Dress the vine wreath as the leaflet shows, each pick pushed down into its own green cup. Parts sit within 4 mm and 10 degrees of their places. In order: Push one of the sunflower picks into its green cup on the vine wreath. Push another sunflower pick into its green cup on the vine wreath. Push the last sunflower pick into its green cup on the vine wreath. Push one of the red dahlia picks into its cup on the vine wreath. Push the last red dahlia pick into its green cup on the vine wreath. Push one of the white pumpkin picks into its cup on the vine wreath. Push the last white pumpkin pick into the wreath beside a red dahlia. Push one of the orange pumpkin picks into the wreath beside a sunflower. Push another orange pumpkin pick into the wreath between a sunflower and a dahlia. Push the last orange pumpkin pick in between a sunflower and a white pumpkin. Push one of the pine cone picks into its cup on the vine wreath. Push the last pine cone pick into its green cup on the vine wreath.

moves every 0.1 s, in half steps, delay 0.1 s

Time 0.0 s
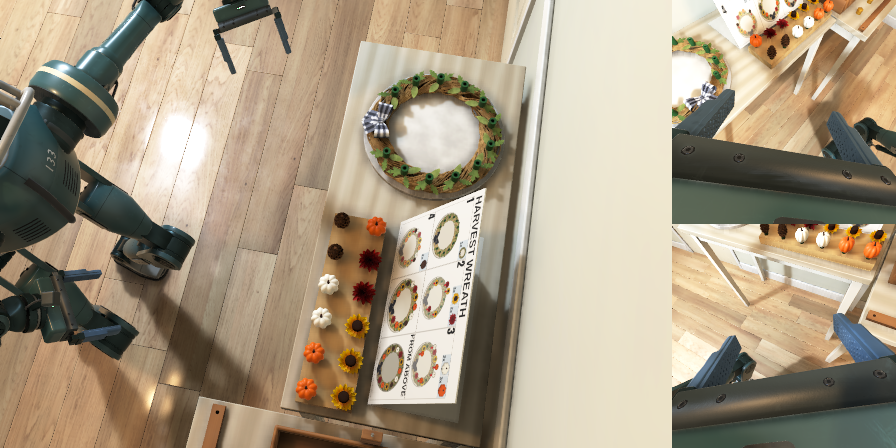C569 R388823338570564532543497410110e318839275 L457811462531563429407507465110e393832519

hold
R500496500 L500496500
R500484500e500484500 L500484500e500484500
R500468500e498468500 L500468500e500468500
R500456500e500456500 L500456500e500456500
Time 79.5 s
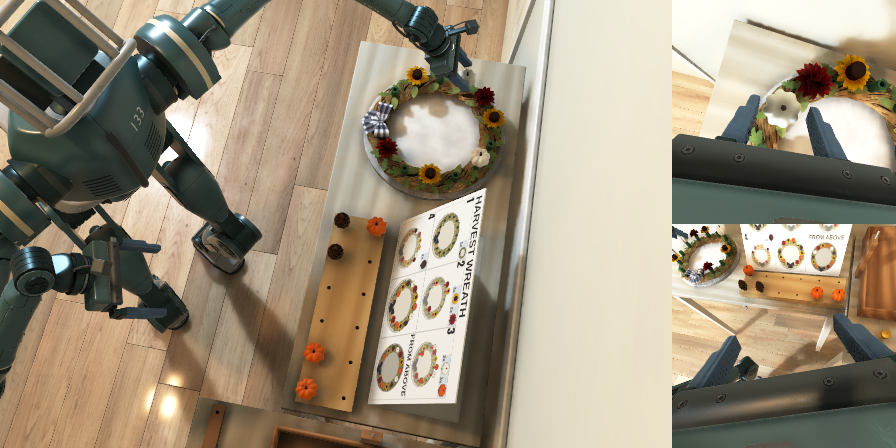C569 R420798341576564513519497402110e336814297 L571860484556582492485500401056e473793513

L457466428500510500500
L455488410498512500500
L455502401498512501500
L454504397500514502500
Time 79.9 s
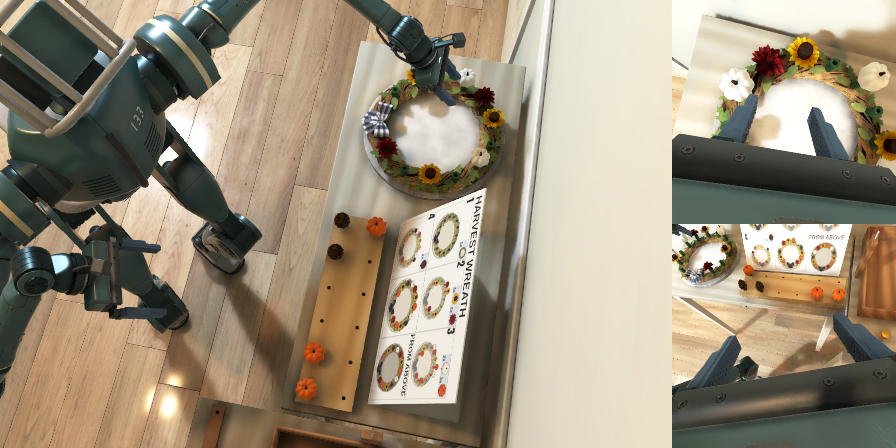C569 R420798341576564513519497402110e336814297 L562854467556582487478500402060e470789515

L454504399500514500500
L455504401500514500500
L455504401500512500500
L456502399498512500500
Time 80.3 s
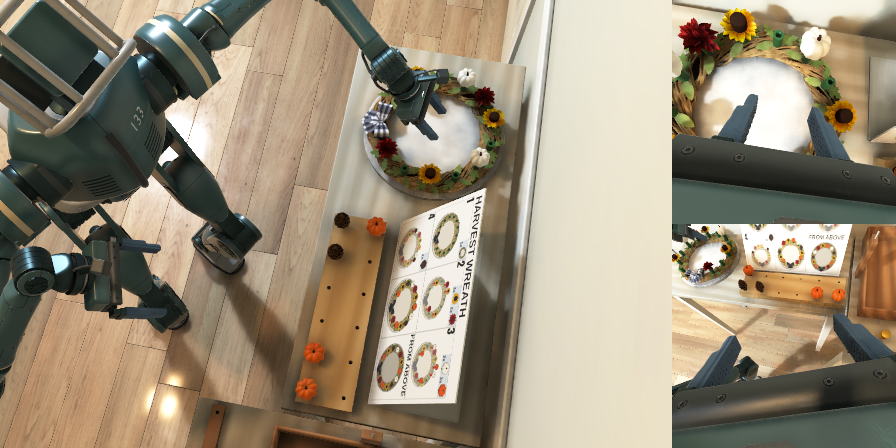C569 R420798341576564513519497402110e336814297 L552855445554582482468500405060e473792512

L454502399498514500500
L455502401500514500500
L455502401500514500500e535532457
L453504401500514500500
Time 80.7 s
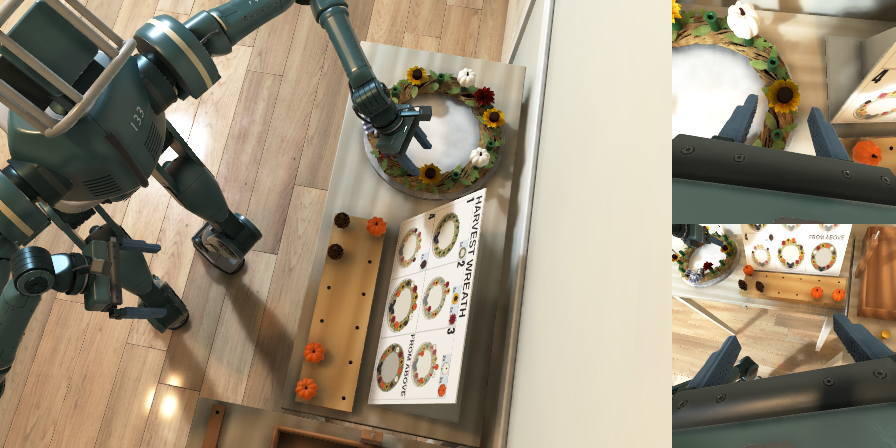C569 R420798341576564513519497402110e336814297 L542855424553582476459500409060e479800505

L453502401500514500500
L453504403500512500500
L453502401498514500500
L453502401498514500500
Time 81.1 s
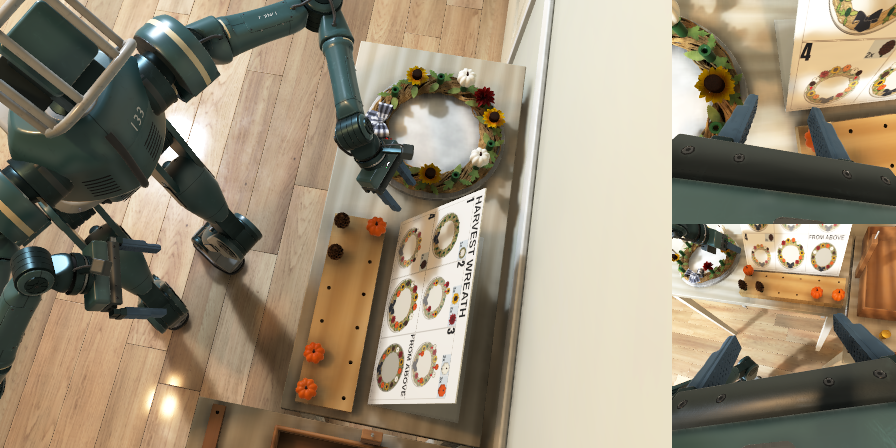C569 R420798341576564513519497402110e336814297 L531856402550582471450500413060e487807493

L455502403500512500500
L453504403500512500500e523524419
L453504403500514500500
L453502403500514498500
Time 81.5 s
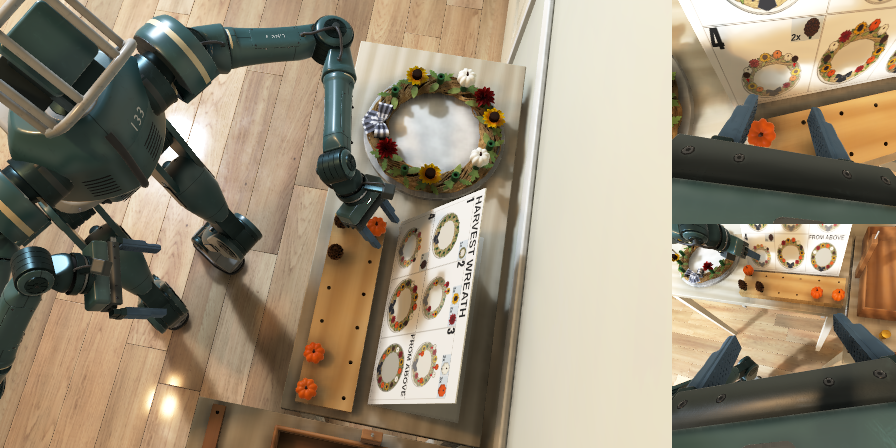C569 R420798341576564513519497402110e336814297 L521856380547581466442500419060e492814477

L451502402498512500500
L453502403498512500500
L451504402500514500500
L451502402500514500500
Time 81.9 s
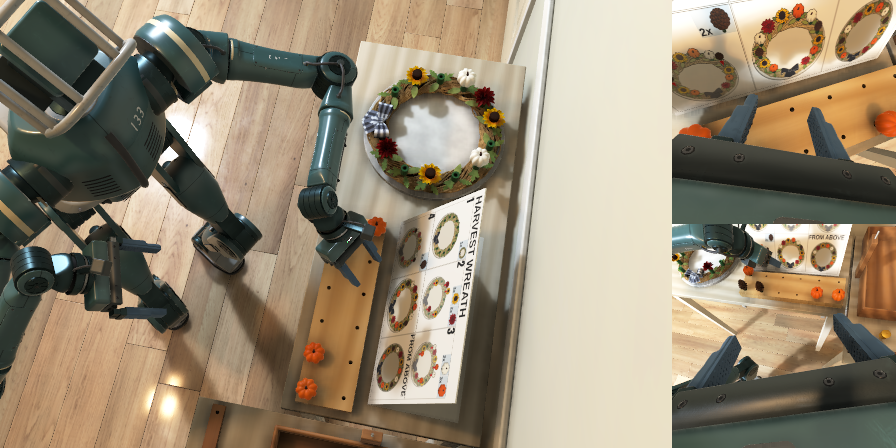C569 R420798341576564513519497402110e336814297 L510857359544581462434500425060e494819458

L451500402498514500500
L451502402499514498500e484500412
L452504405500512498500
L451502402500514500500
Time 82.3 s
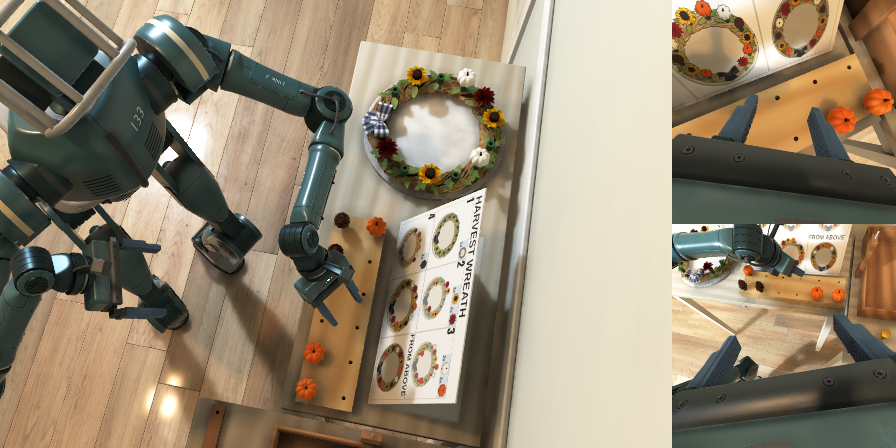C569 R420798341576564513519497402110e336814297 L499857338540581457427501432060e491821438

L450502404498516500500
L450502404498516500500
L452508405498512500500
L455510410498508500500
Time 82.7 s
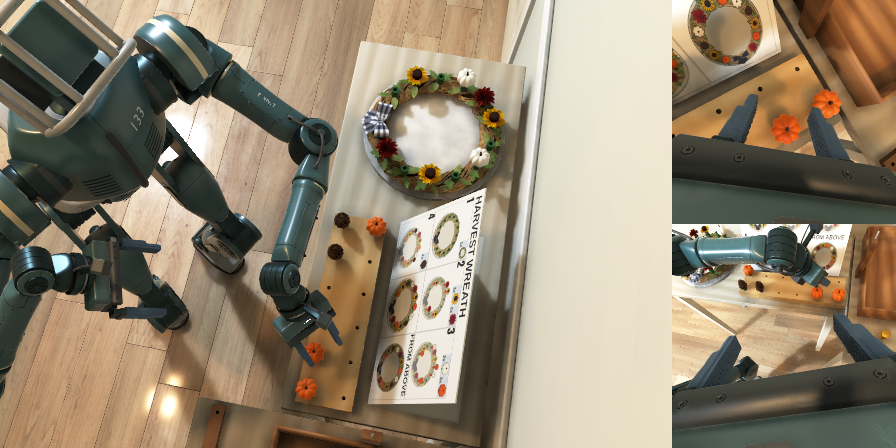C569 R420798341576564513519497402110e336814297 L488858317535581453420500440060e484820419

L462510425500506500500
L472508444500504500500
L486506472
L498502491498502500500
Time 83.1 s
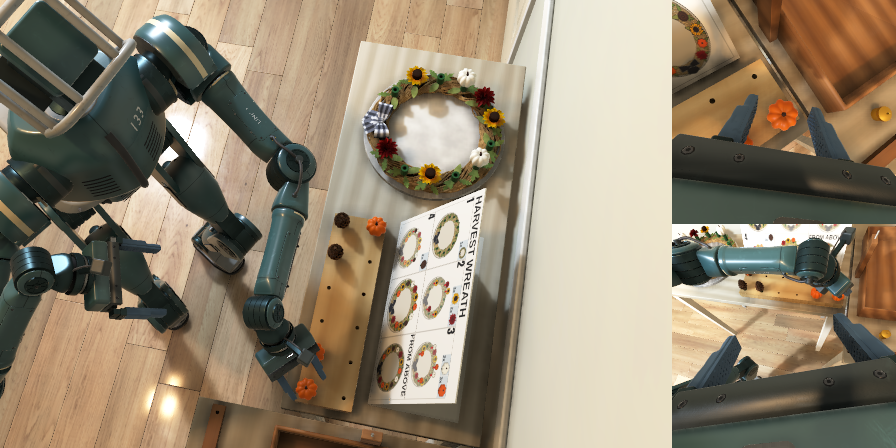C569 R420798341576564513519497402110e336814297 L480860302534581452418501443060e473819404

L502500500
hold
L500502500500500500496
L500518500
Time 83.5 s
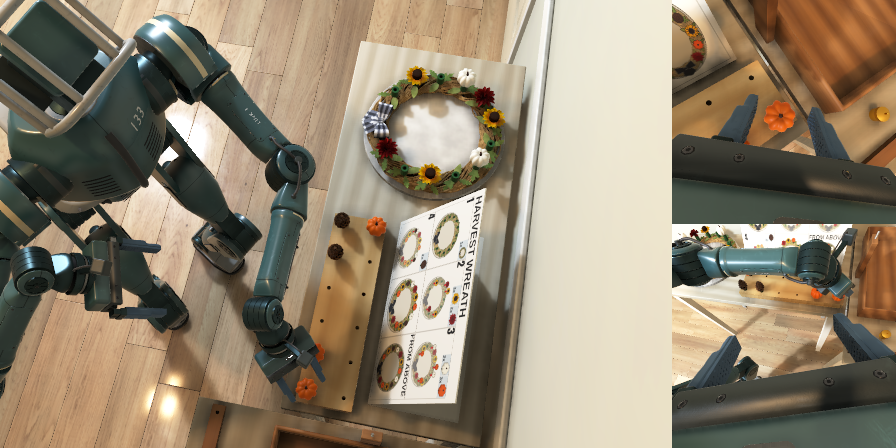C569 R420798341576564513519497402110e336814297 L480860302533581451417500444059e472819404

L500536502
L500546502
L500548500
L500538500
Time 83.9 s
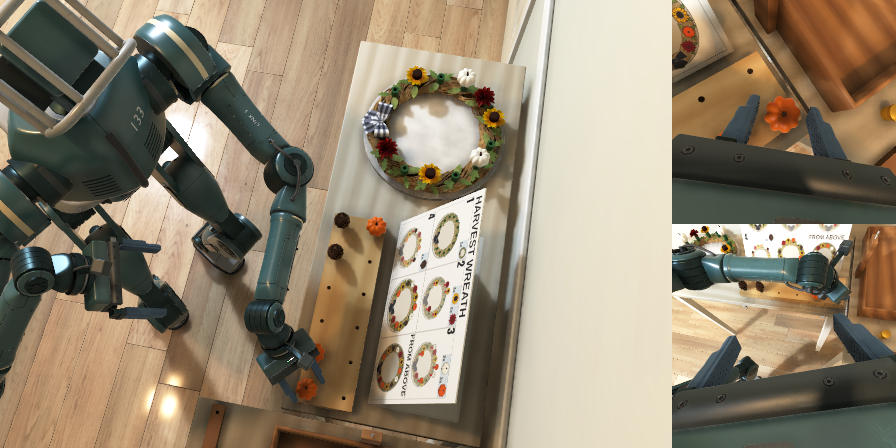C569 R420798341576564513519497402110e336814297 L480868302534581451417501444056e471821404

L500526500
L500512500
hold
hold
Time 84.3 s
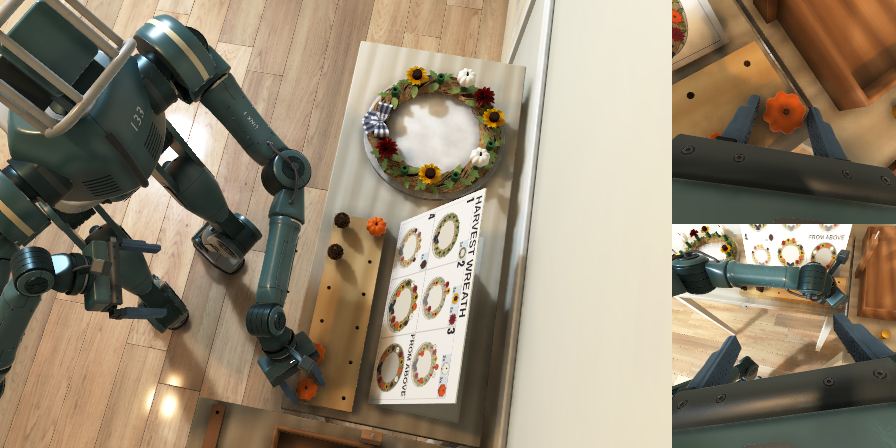C569 R420798341576564513519497402110e336814297 L480873302534581451417500444056e470824404

L500500500500500500493
hold
hold
L500500500500500500493
hold
